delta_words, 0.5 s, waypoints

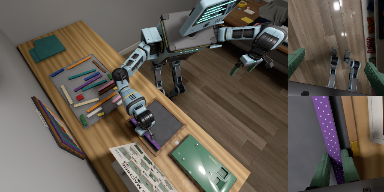R 29 903 304, 2 100 -1, -74 1 -68, 21. L 590 653 593, 0 100 0, -96 0 -28, 110. Base. Camera 948, 2 85 53, 100 -3 0

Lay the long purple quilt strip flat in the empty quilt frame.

R down 2 near 2 tipaway 0 close 9 L right 0 B500499500
